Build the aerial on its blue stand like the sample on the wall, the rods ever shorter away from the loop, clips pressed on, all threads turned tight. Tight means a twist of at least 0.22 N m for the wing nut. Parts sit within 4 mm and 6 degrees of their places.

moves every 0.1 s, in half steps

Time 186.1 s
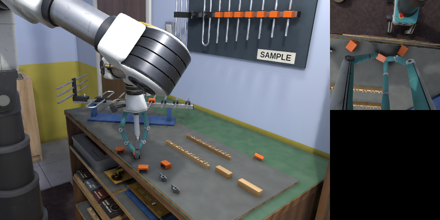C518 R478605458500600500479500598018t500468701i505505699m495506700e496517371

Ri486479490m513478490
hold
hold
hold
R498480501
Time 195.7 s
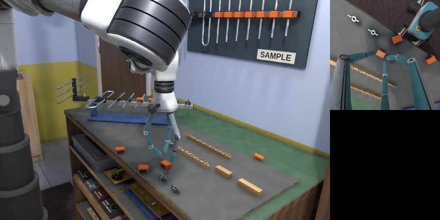C518 R501600443500600500441500581031t500457700i510506699m490505699e494501355

R495540498
R496536500
R496522500
hold
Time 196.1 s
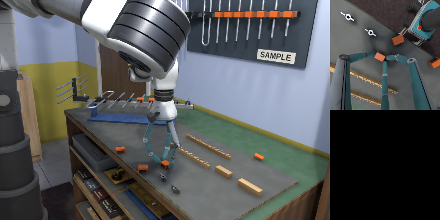C518 R501605443500600500442500581031t500457700i510506699m490505699e494504356

hold
hold
Rt500514500i493496499m507496499
Rt500516500
Ri494497499
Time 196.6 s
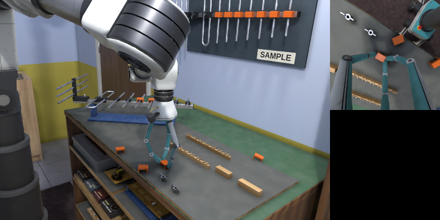C518 R501605443500600500442500581021t500465700i506505699m494505699e494504356

Rt500514498i494495497m506495497
Rt500520497i491491495m509491496
Rt500522496i489487493m511487494
Rt500524494i487484492m513484492
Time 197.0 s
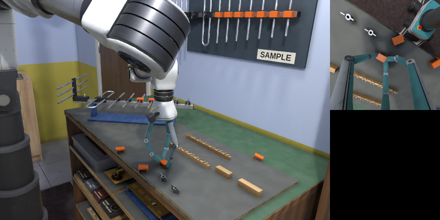C518 R501605443500600500442500581019t500469701i505506699m495506699e494504356

Rt500524494i486480491m514480491
Ri487478490m514478490
hold
hold
